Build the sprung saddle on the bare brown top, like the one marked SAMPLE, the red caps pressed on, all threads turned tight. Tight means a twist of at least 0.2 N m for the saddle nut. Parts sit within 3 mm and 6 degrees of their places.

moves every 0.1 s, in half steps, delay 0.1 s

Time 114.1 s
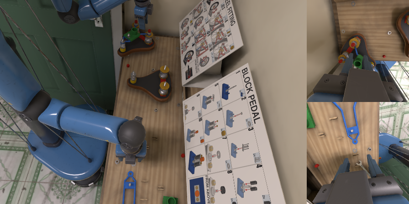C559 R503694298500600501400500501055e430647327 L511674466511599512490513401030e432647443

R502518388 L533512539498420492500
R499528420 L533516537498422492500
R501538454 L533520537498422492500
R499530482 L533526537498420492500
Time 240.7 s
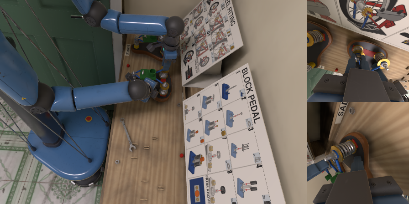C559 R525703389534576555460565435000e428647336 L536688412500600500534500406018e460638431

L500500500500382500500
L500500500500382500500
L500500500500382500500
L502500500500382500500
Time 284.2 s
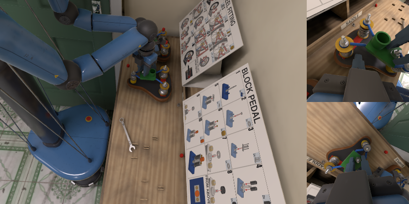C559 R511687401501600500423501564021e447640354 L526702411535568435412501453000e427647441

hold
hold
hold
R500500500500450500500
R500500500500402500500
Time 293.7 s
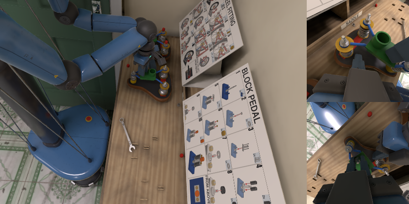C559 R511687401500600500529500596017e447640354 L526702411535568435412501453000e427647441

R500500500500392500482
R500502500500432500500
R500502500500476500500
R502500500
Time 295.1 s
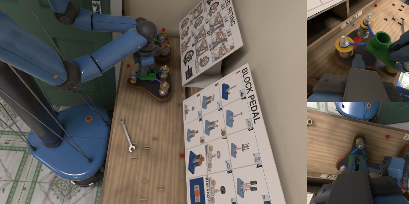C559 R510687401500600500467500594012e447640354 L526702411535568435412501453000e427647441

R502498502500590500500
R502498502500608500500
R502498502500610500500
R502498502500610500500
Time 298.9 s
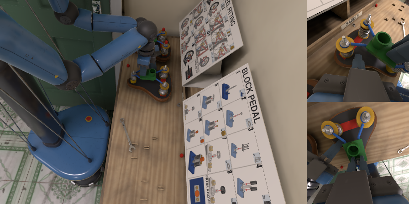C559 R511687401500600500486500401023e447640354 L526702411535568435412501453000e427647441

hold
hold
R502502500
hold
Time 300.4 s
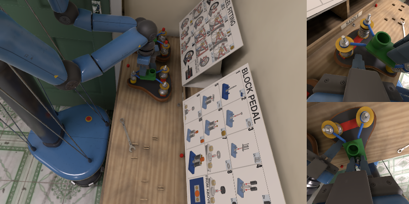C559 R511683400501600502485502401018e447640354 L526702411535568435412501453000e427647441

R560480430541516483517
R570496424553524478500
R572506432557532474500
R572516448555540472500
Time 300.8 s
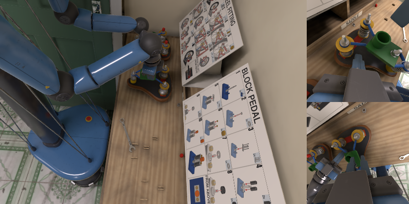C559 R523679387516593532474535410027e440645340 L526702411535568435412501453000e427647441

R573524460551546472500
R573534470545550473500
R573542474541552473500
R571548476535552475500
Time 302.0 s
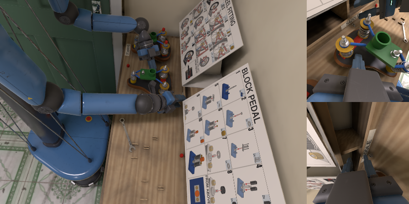C559 R556697372577550541456587477035e435646336 L526702411535568435412501453000e427647441

R509522522
R515540540
R519540535
R517532517
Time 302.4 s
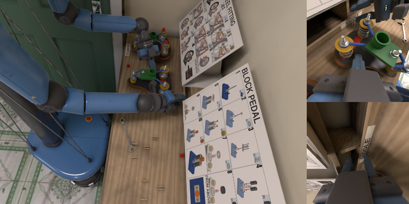C559 R557703378576550541456587477035e441644338 L526702411535568435412501453000e427647441

R506518498
R493506484
R485506478
R485508476
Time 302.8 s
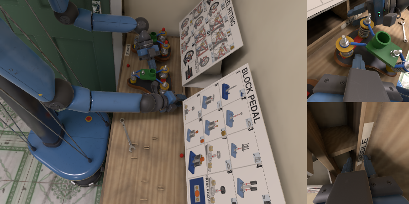C559 R558705377577549541457587477035e441644338 L526702411535568435412501453000e427647441

R487508476
R487508476
R485508478
R487506478
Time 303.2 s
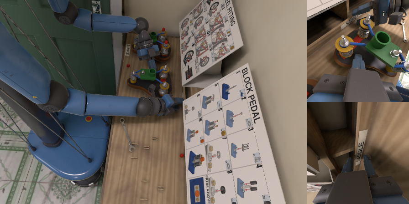C559 R555705373577549541457587477035e438645336 L526702411535568435412501453000e427647441

R491502484
R496498492
R500490498
R502484500
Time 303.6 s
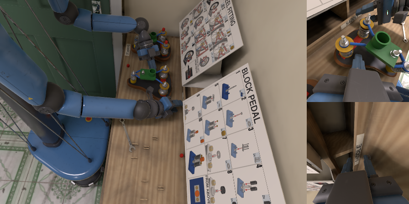C559 R554705370576550541456587477035e436646335 L526702411535568435412501453000e427647441

R500488500
hold
hold
hold
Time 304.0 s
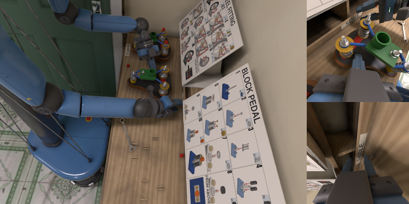C559 R554703370576550541456587477035e435646335 L526702411535568435412501453000e427647441

R492490496490490498500
R482478493476480497500
R482482493458468495500
R488490494444458492500
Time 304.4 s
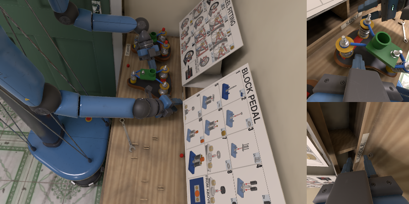C559 R551700369573554542461583461035e432646335 L526702411535568435412501453000e427647441

R492494496438454492500
R492494498434454494500
R494494498432456494500
R496496496434458496500
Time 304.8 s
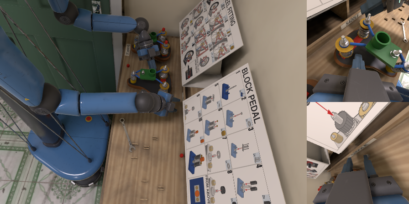C559 R549698368563569536486555417035e434646336 L526702411535568435412501453000e427647441

R496498498436460498500
R500502500440466498486
R506510500452474498500
R508518500466484499500
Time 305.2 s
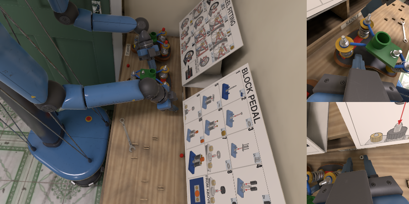C559 R548698368557580517514511402035e438645338 L526702411535568435412501453000e427647441

R508518500482492501500
R506512500
hold
hold
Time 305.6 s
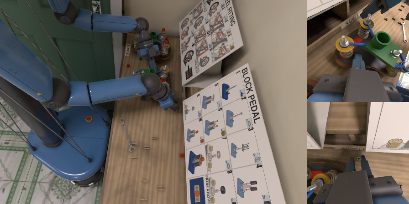C559 R550702368556582511519499402021e440644339 L526702411535568435412501453000e427647441

hold
R510524504500502500500
R520544505
R522544505500502500500
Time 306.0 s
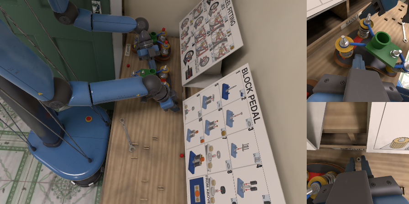C559 R552706368557582510518500402021e443644340 L526702411535568435412501453000e427647441

R516534501
R508518502
hold
R500498500
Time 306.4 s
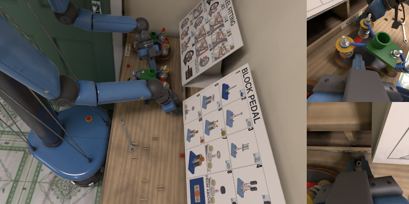C559 R554711368557582510518500402021e446642341 L526702411535568435412501453000e427647441

R500500500500500500485
R500500500
hold
hold
hold
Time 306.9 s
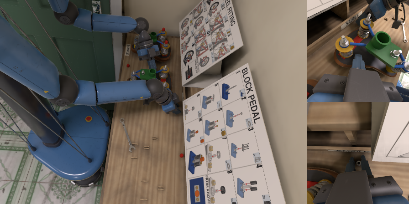C559 R554711368557582510518500402019e446643341 L526702411535568435412501453000e427647441

hold
hold
hold
R490470500500498500500
R474438501500494502500
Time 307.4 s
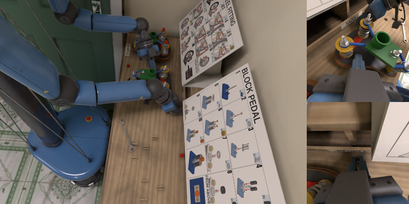C559 R553710368557582510518500402012e445643341 L526702411535568435412501453000e427647441

R444418510500482502500
R421408525500470502500
R405408537500458504500
R400416549500446504500
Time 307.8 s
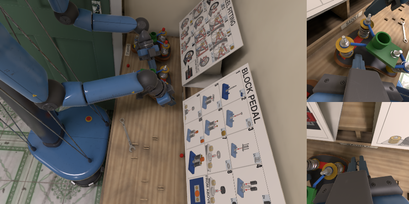C559 R540691372553582519534500406012e431647337 L526702411535568435412501453000e427647441

R396438567500440502500
R395462583500438500500
R401486591502442500500
R413502591502450500500
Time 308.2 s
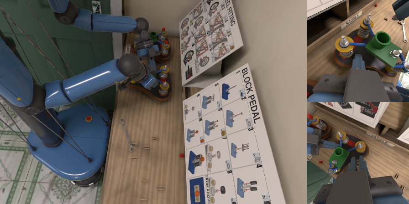C559 R517679387540583539570500429012e421648334 L526702411535568435412501453000e427647441

R431508578502466498500
R450510560502478498500
R471508535502488500500
R486504514
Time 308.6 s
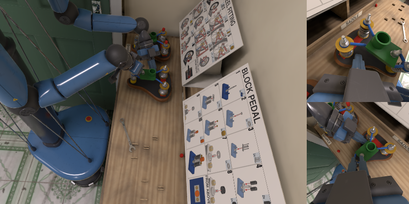C559 R504681402531582548584499446012e418648333 L526702411535568435412501453000e427647441

R496502504
hold
hold
R498500500500498500500
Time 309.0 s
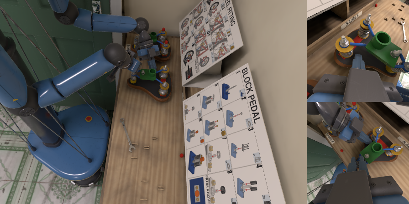C559 R502681403531582549585500447012e418648333 L526702411535568435412501453000e427647441

R494502502
R494504502
R496506500
R498510500
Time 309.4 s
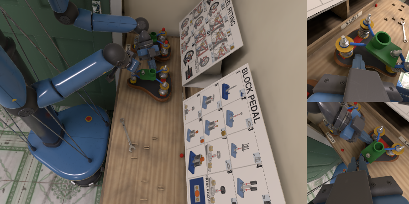C559 R501682403530582549585499448012e417648332 L526702411535568435412501453000e427647441

R500512500
R502510500
R502510500
hold
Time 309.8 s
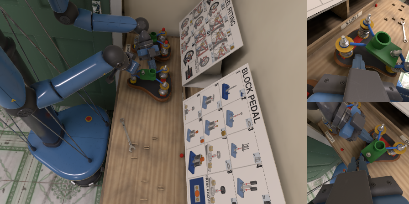C559 R501684403530582549585500448012e416648332 L526702411535568435412501453000e427647441

hold
hold
R500506500
R500512500500500500510
R500510500500500500508
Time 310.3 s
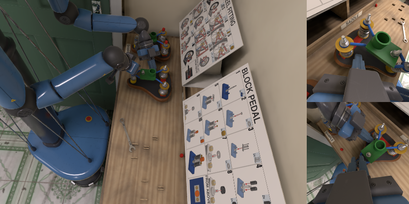C559 R501685403530582549585499448012e416648332 L526702411535568435412501453000e427647441

hold
hold
hold
hold
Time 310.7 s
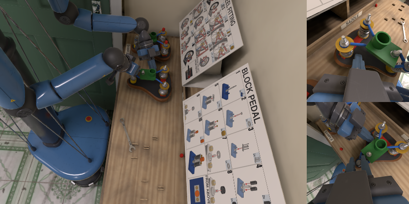C559 R501686403530582549585499448020e416648332 L526702411535568435412501453000e427647441

hold
hold
R502484500494490498500
R500470500486476492500
R500474498476458487500
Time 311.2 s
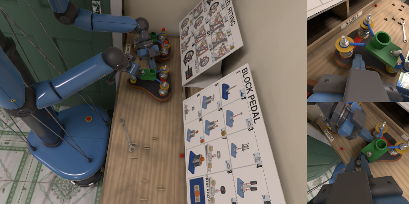C559 R501683403529583548588497453020e418648333 L526702411535568435412501453000e427647441

R500488498467444483500
R500494498465436483500
R498496498465432483500
R500496498467430485500
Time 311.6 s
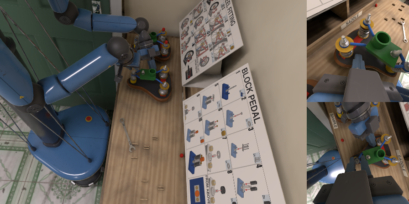C559 R500681402521590539598478497020e424647337 L526702411535568435412501453000e427647441

R500496498468430487500
R500498500470430489500
R502502500470428491500
R502504500472426495500
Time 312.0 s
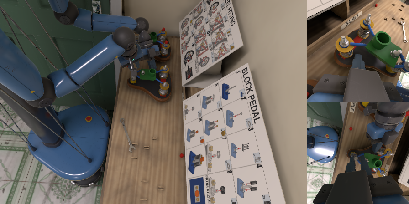C559 R500680402513596525582475552020e431646343 L526702411535568435412501453000e427647441

R500506500474426497500
R500508496474428499500
R498510496476428501500
R498508498480434503500
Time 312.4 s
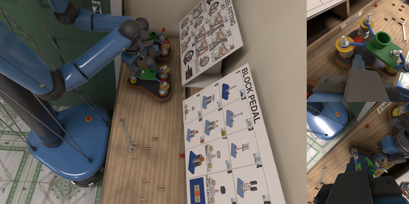C559 R500682401505599510540489591020e437644348 L526702411535568435412501453000e427647441

R500510498484446505500
R500518496490462504500
R502526498494478502500
R500522500
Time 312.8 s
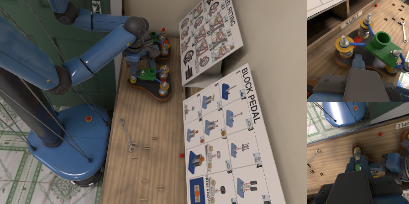C559 R500685401500600501506499600020e439643351 L526702411535568435412501453000e427647441

R500512500500498500487
R500506500
hold
hold
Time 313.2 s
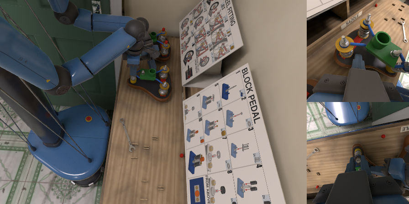C559 R500687401500600500503500600013e439643351 L526702411535568435412501453000e427647441

hold
hold
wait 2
R502500500500548500500
R502500500500598500500
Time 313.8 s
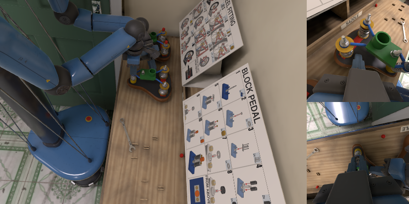C559 R500687401500600500508500600012e439643351 L526702411535568435412501453000e427647441

R502500500500616500500
R502500500500616500500
R502500500500618500500
R500500500500618500500
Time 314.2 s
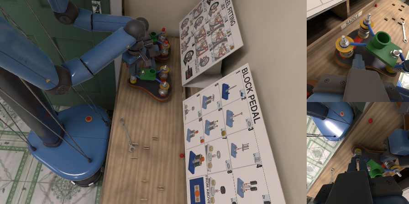C559 R500688401500600500581500559012e439643351 L526702411535568435412501453000e427647441

R500500500500618500500
R500500498500618502500
R500500498500616502500
R500500498500616500500
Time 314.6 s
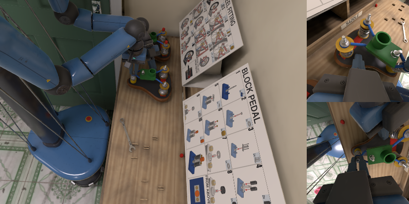C559 R500688401500600500597500474012e439643351 L526702411535568435412501453000e427647441

R500500498500618500500
R500500500500618500500
R500500500500618500500
R500500500500618500500
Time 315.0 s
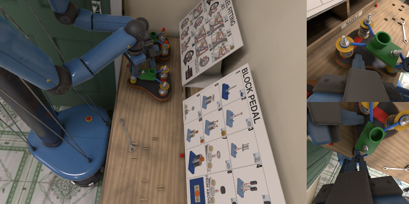C559 R500688401500600500541500409012e439643351 L526702411535568435412501453000e427647441

R500500500500616500500
R500500500500618500500
R500500500500618500500
R500500500500618500500
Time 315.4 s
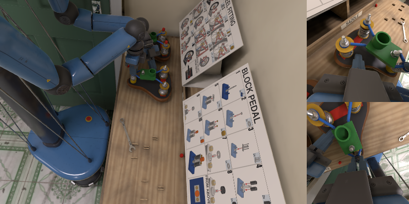C559 R500688401500600500455500411012e439643351 L526702411535568435412501453000e427647441

R500500500500618500500
R500500500500616500500
R500500500500616500500
R500500500500618500500
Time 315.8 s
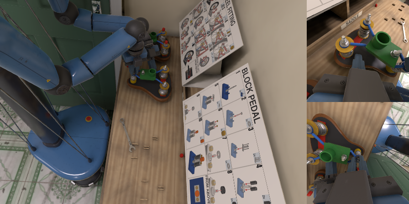C559 R500688401500600500402500478012e439643351 L526702411535568435412501453000e427647441

R500500500500618500500
R500500500500610500510
R500500500500568500506
hold
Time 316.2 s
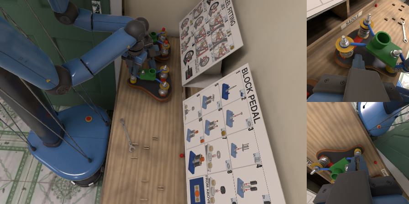C559 R500688401500600500417500556012e439643351 L526702411535568435412501453000e427647441

hold
R502500500500500500500
hold
hold
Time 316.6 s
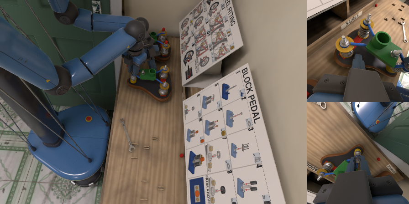C559 R500688401500600500420500560018e439643351 L526702411535568435412501453000e427647441

hold
R500500502500450500500
R500500502500400500500
R500500500500384500500
R502500500500384500500
